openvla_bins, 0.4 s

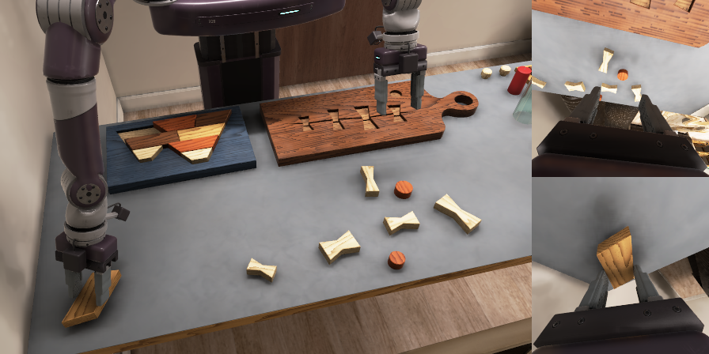R -330 216 857, -12 91 40, 96 21 -18, 46. L 284 -154 983, 10 90 43, 97 -18 15, 68. Base. Camera 828, -1 -66 -75

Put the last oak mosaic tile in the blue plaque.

143 99 124 127 105 102 99 128 128 128 128 128 128 186 128 128 128
